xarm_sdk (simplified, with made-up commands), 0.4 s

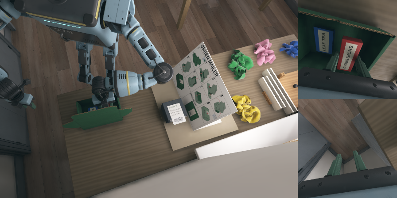R 507 -158 110, 7 -1 -100, -6 100 -2, 34. L 418 237 77, 19 8 -98, -45 89 -1, 45. Base. Camera 712 471 1095, -37 -1 -93, -19 98 7
right.set_servo_cartesian([506.7, -157.7, 109.9, -179.1, 4.1, -176.4])
right.set_gripper_position(264)
left.set_servo_cartesian([417.8, 236.9, 76.5, -179.3, 12.0, -153.2])
left.set_gripper_position(350)
base.move(0.0, 0.0, 0.0)

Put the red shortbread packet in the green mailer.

right.set_servo_cartesian([506.7, -157.5, 110.2, -179.1, 4.1, -176.4])
left.set_servo_cartesian([417.8, 237.7, 21.8, -179.8, 12.0, -153.4])
left.set_gripper_position(481)
base.move(-0.1, -0.1, 0.0)
